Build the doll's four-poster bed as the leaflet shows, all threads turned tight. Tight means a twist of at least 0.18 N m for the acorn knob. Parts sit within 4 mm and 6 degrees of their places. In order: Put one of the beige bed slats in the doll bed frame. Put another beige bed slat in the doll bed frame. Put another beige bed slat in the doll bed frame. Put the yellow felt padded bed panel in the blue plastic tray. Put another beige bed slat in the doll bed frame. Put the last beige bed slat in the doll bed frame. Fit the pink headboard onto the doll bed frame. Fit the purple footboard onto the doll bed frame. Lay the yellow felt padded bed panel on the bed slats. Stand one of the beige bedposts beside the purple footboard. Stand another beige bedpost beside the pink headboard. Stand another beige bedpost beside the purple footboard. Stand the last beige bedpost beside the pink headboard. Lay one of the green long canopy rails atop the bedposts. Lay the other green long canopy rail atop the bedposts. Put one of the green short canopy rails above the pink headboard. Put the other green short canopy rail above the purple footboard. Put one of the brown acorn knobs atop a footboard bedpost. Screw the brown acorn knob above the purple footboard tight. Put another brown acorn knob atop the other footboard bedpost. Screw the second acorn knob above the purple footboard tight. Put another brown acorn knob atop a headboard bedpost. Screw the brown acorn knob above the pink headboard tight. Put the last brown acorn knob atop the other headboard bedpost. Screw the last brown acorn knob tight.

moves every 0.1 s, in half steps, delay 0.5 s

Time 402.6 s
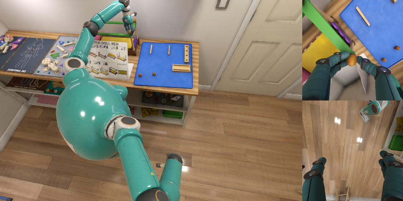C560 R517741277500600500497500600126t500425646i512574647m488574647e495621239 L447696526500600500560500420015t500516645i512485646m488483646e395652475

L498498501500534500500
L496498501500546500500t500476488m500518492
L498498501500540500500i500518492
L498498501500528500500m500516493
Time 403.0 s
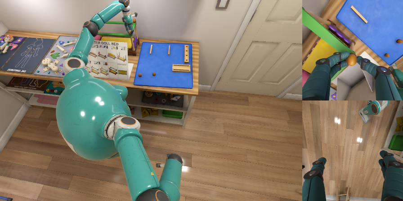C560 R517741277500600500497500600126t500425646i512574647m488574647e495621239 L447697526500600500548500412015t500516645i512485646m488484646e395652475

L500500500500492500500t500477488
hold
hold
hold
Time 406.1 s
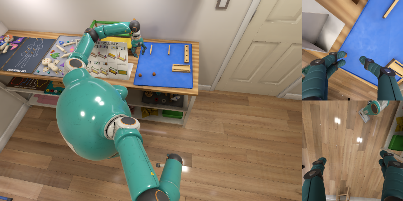C560 R517741277500600500497500600126t500425646i512574647m488574647e495621239 L465715476500600500585500552034t500526645i512475646m488475646e391664475

L497582482500482500500
L498562494
L500534500
L500512500
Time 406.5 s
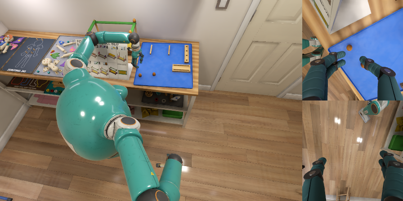C560 R517741277500600500497500600126t500425646i512574647m488574647e495621239 L463728463500600500553500585034t500526645i512475646m488475646e390672474

hold
L500500500
L500504500
L501518502
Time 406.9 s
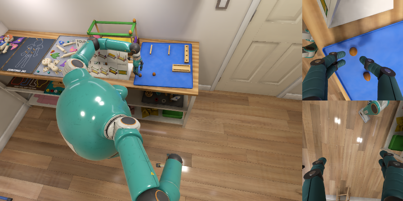C560 R517741277500600500497500600126t500425646i512574647m488574647e495621239 L463742461500600500547500588034t500526645i512475646m488475646e390679472

L500534506
L500542506
L499536504
L501520502
L501508502
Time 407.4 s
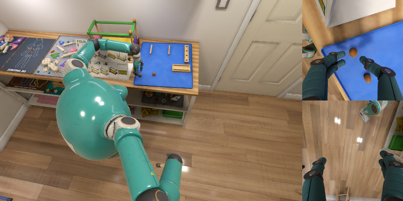C560 R517741277500600500497500600126t500425646i512574647m488574647e495621239 L463745461500600500547500588034t500526645i512475646m488475646e390680472

hold
hold
Lt500496500i500503500m500503500
Li500504500m500504500
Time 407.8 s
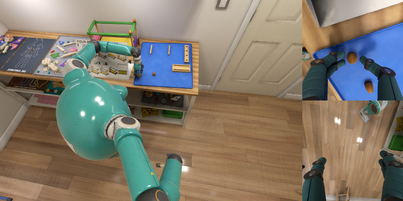C560 R517741277500600500497500600126t500425646i512574647m488574647e495621239 L463751462500600500547500588034t500526645i512475646m488475646e390683471

Lt500496500
Lt500496500i500504500m500504500
Lt500496500i500504500m500504500
Lt500496500i500504500
Lt500496500i500504500m500504500
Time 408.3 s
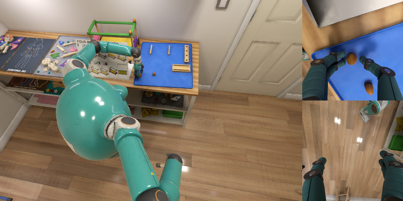C560 R517741277500600500497500600126t500425646i512574647m488574647e495621239 L463751462500600500547500588029t500523645i512477646m488477646e390683471

Lt500501500i500504500m500499500
Lt500497499i500502500m500502500
Lt500488495i500507497m500508497
Lt500483493i500510496m500511496
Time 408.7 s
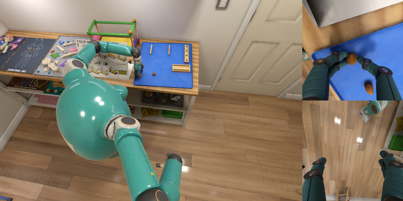C560 R517741277500600500497500600126t500425646i512574647m488574647e495621239 L463751462500600500547500588021t500519645i512481646m488481646e390683471

Lt500487495i500508497m500509497
Lt500487495i500510497m500510497
hold
hold
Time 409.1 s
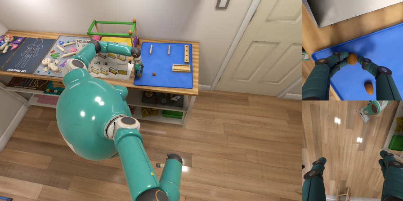C560 R517741277500600500497500600126t500425646i512574647m488574647e495621239 L463751462500600500547500588018t500518645i512483646m488482646e390683471

hold
L500470500
L500436500
L498406501
L496388501
L492378507498494501500t500486494i500511496m500511496
L484380511498488501500t500484493i500512495m500513495
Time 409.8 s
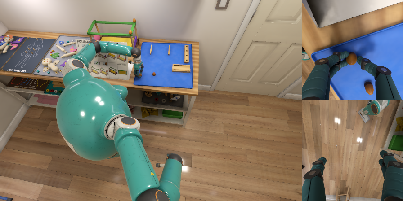C560 R517741277500600500497500600126t500425646i512574647m488574647e495621239 L463749462500600500547500588018t500517645i512483646m488482646e390682471

L472384519500480500500t500482492i500514494m500514494
L462386526501470502500t500481491i500515494m500515494
L455390530501462502500m500515495e463434501
L450396536500458500500e455424497
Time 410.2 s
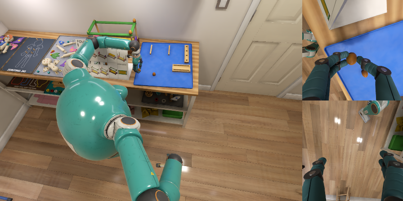C560 R517741277500600500497500600126t500425646i512574647m488574647e495621239 L462729462500600500546500589017t500517645i512483646m488482646e388671474

L443402540498454501500e445428491
L436414544499450502500e442436486
L431438550500444500500e435444480
L426470551500440500500e430462477
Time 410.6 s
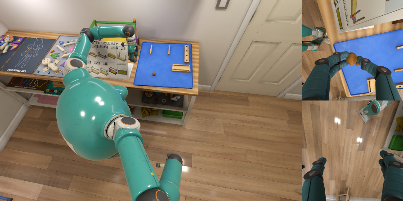C560 R517741277500600500497500600126t500425646i512574647m488574647e495621239 L456704467500600500529500596017t500517645i512484646m488482646e382658475

L417488558500432500500
L410500562499426502500
L407502565499424502500
L407506565500424500500
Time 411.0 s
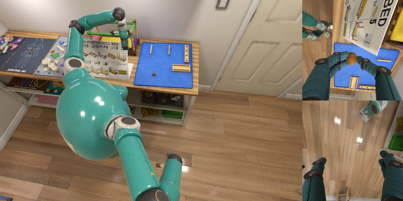C560 R517741277500600500497500600126t500425646i512574647m488574647e495621239 L443683476500600500493500600017t500517644i512483646m488482646e369643472

L407510565500424500500
L407510565501424502500
L407510565501424502500
L407510565500424500500
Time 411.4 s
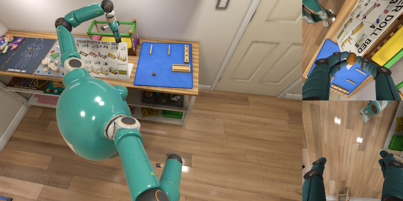C560 R517741277500600500497500600126t500425646i512574647m488574647e495621239 L424681489500600499444500583017t500517644i512483646m488482646e353638466

L407510565500424500500
L407508565502424501500
L407510565501424502500
L407510567501424502500
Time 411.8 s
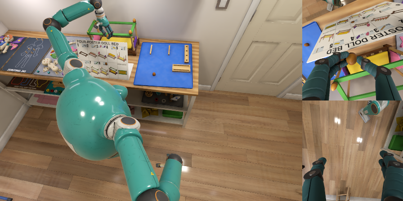C560 R517741277500600500497500600126t500425646i512574647m488574647e495621239 L404683503500600499408500539017t500517644i512483646m488482646e343633459

L407510567501424502500
L407510565501424502500
L411510564502426499500
L418512560502432499500
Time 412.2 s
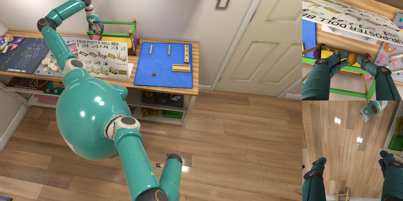C560 R517741277500600500497500600126t500425646i512574647m488574647e495621239 L383685517500600499402500482017t500517644i512483646m488482646e341632456

L438516545501450502500
L463520530501468502500
L484512515
L495504506501496502500
